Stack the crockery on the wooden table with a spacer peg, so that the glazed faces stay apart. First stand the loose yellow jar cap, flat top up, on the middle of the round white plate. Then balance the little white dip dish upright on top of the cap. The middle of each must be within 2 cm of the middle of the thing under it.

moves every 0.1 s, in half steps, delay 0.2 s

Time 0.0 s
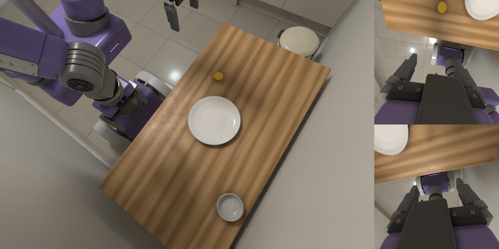C571 R445627302500600500442500418094e386523305 L487615377500600500442500418094e440517420

hold
R500504500 L500504500
R500514500e500514500 L500514500e500514500
R500526500e499528501 L500526500e499528501
R500538500e500538500 L500538500e500538500
R500546500e504542499 L500546500e503540497
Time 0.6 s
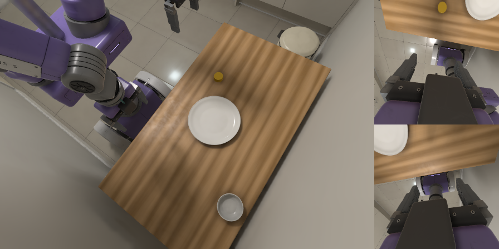C571 R445630302500600500442500418094e386524305 L487618377500600500442500418094e440518420

R500550500e504544499 L500550500e504542499
R500544500e501542499 L500544500e501542499
R500538500e500540500 L500540500e499540501
R500538500e499538501 L500538500e499540501
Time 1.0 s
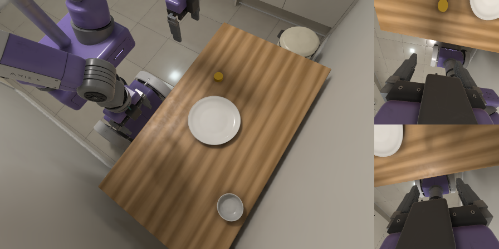C571 R445641302500600500442500418094e386536304 L487629377500600500442500418094e441529419

R500542500e500540500 L500542500e500540500
R500540500e500540500 L500538500e500540500
R500540500e500540500 L500540500e500540500
R500538500e500540500 L500540500e500540500
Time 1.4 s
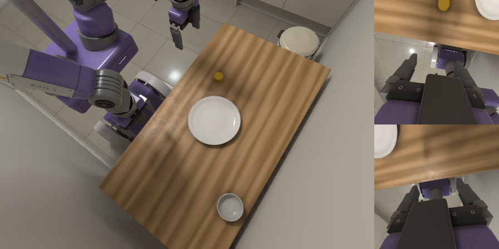C571 R445650302500600500442500418094e386545305 L487638377500600500442500418094e441538420

R500540500e500540500 L500540500e500540500
R500540500e500540500 L500538500e499540501
R500540500e500540500 L500538500e499540501
R500534500e497538500 L500534500e497538500
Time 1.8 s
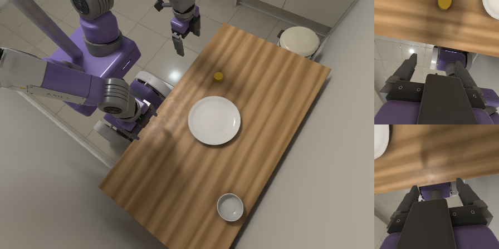C571 R445659302500600500442500419094e386554305 L487647377500600500442500418094e441547420

R500526500e493534501 L500526500e494536503
R500514500e496520501 L500514500e494522503
hold
hold
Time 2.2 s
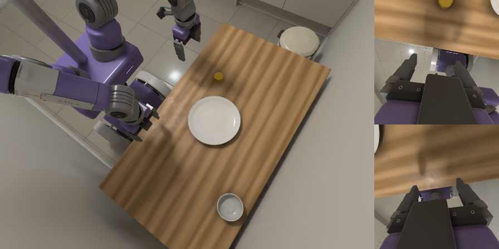C571 R445665302500600500442500419094e385561305 L487653377500600500442500418094e440555420

hold
hold
L503502497500500500474
R500500500 L520506486
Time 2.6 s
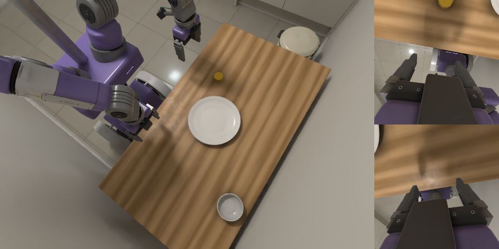C571 R445665302500600500442500418094e386561305 L487653377500600500442500418094e440554420

L540512473
L559518458
L571520450
L576522447
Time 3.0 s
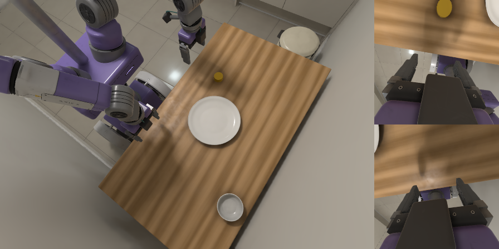C571 R445665302500600500442500418094e386561305 L493654372500600500442500418083e444556417

L575520448
L563518456
L549514465
L527508480
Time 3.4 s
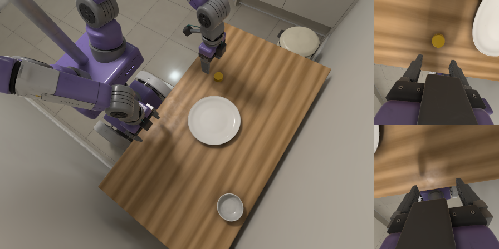C571 R445665302500600500442500418094e386561305 L511659360500600500442500418068e459568404

L509502495500500500500
hold
hold
L500522500
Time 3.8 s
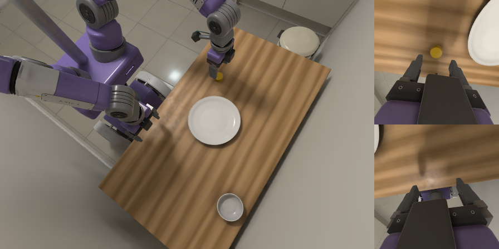C571 R445665302500600500442500418094e386561305 L514660357499600500442500418068e462571401

L500546500
L501556501
L501552501
L500542500
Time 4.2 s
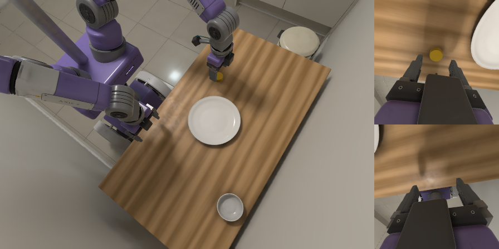C571 R445665302500600500442500418094e386561305 L514668357500600500442500418068e464574400

L500532500
L501516501
hold
L500500500
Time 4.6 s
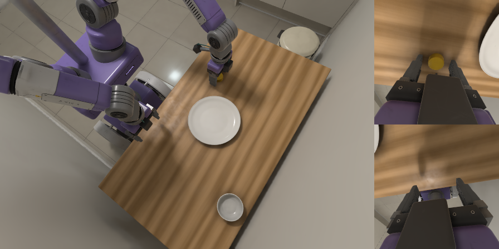C571 R445665302500600500442500418094e386561305 L514675357500600500442500418068e466577399

hold
L499500499500500500460
L500500500500500500460
L500500500500500500460
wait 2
L500500500500500500460
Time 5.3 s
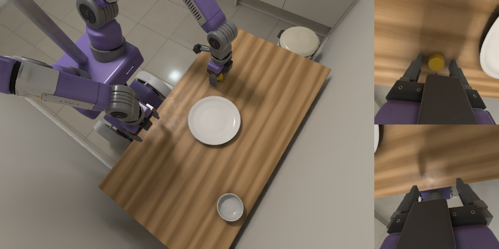C571 R445665302500600500442500418094e386561305 L514676357500600500442500418058e466577399

L500500500500500500460
L500500500500500500490
L500496500500500500490
L500476500500500500490
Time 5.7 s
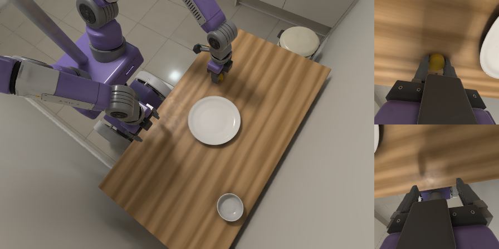C571 R445665302500600500442500418094e386561305 L514675357500600500442500418038e466577399

L499454496
L496438479
L494434456
L491450432
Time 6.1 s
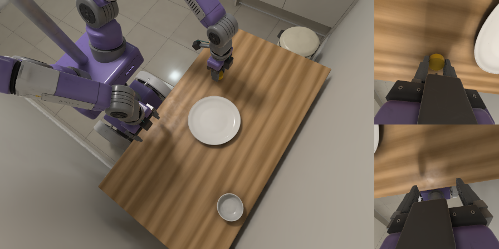C571 R445665302500600500442500418094e386561305 L514667356500600500442500418038e464574399

L487472413
L486490403
L484498402
L486502403
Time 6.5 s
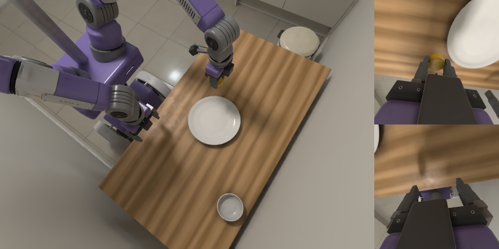C571 R445665302500600500442500418094e386561305 L511659338499600500442500418038e463576389

L486506403
L487518411
L488530423
L493540452
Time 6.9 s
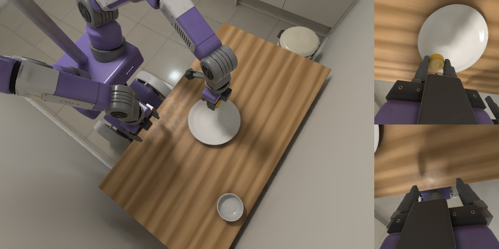C571 R445665302500600500442500418094e386561305 L508661317499600500442500418038e462585373

L498542480
L500526494
hold
L500500500
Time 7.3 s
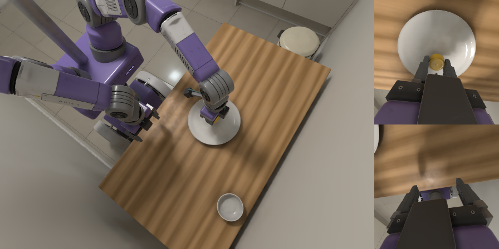C571 R445665302500600500442500418094e386561305 L507668310500600500442500418038e462592367

hold
L500502500
L500512500
L500520500
L503522500
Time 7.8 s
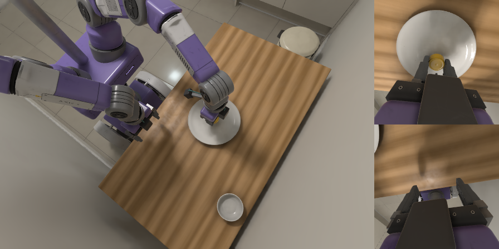C571 R445665302500600500442500418094e386561305 L507669310500600500442500418038e463592367

L501518499
L500512500
L500508500
hold
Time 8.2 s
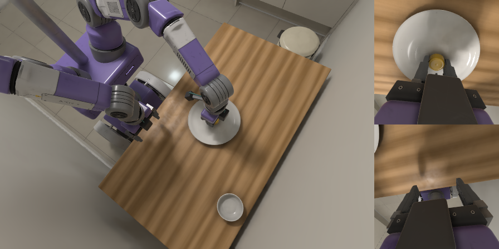C571 R445665302500600500442500418094e386561305 L507673310500600500442500418038e463594367

L500502500
hold
hold
R513496488496500496500 L500502500500500500532
R526492472493500490500
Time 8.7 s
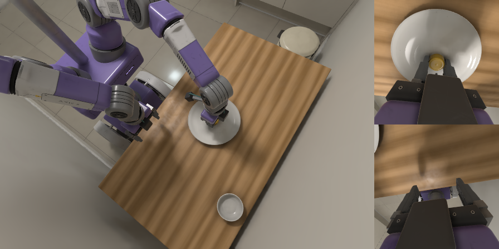C571 R445665302500600500442500418094e386561305 L507674310500600500442500418038e463594367

R539488460492500486500
R548486452489498483500
R555486448486498480500
R558484442485500478500
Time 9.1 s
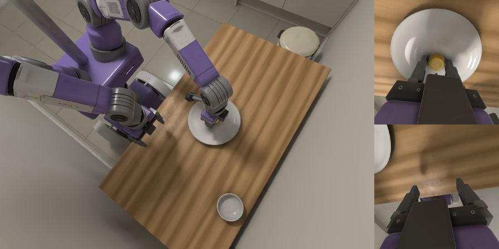C571 R453662293510599494443501418094e386561304 L507674310500600500442500418062e463594367

R560486441485500478500
R560488441485500478500 L500494500
R560490441485500478500 L500470500
R558492442485498478500 L500444503
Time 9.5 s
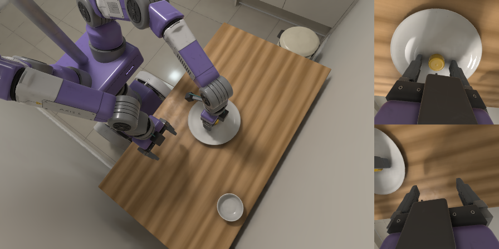C571 R465660282524596484443501418094e388563304 L507674310500600500442500418070e463594367

R558496442485498478500 L501424513
R560496441484500477500 L501416530
R560498441484500477500 L500430558e498442557
R560500444485498478500 L501452582
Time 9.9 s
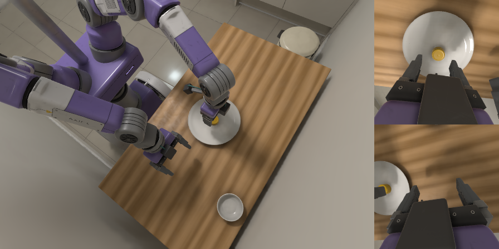C571 R480658267541587472444500417094e395568302 L507658313500600500442500418070e461586371

R560504444485498478500 L503474596
R558508442485500478500 L501488600
R558508442485500478500 L501494603
R557508444485500478500 L501494603
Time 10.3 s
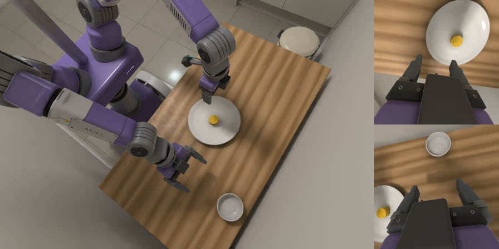C571 R493659254554576464444500417094e403575302 L508651333500600500442500418070e460573388

R554512446486498480500 L501494603
R552514451489498483500 L502494598
R542512457493500490500 L502494584
R532510467 L501494565
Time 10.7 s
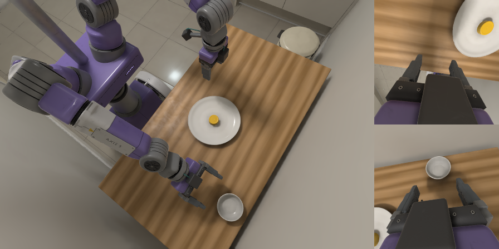C571 R505661242565563457445500416094e411586301 L508650356500600500442500418070e456565403

R516506479 L499496537
L500500511
hold
hold
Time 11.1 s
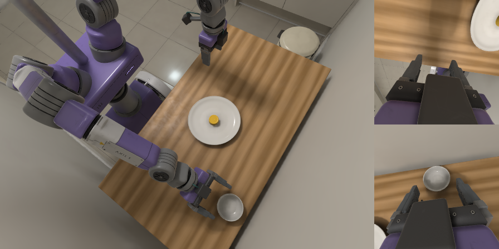C571 R509663238566562457445500416094e412593296 L508649365500600500442500418070e454563409

R516514491
R532526481
R536536477 L501500499
R535532478
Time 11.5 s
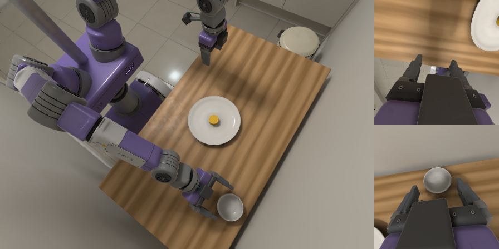C571 R511665236566562457445500416094e413595295 L508649365500600500442500418070e454563409

R526526481
R519518485
R510508493
R503502497
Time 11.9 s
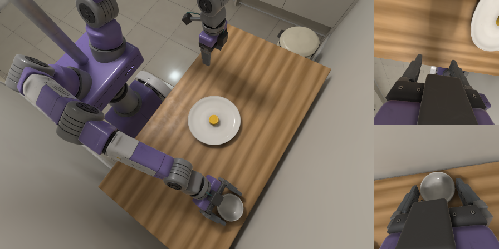C571 R519671231566562457445500416094e416615291 L508649365500600500442500418070e454563409

hold
hold
R500500500500500500460
R500500500500500500460
R500500500500500500460
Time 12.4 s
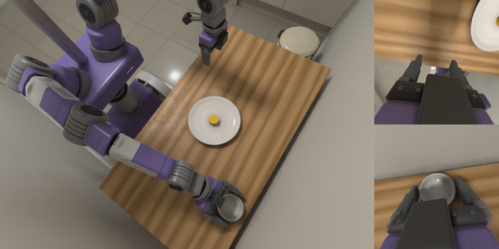C571 R519672231566562457445500416094e416617291 L508649365500600500442500418070e454563409

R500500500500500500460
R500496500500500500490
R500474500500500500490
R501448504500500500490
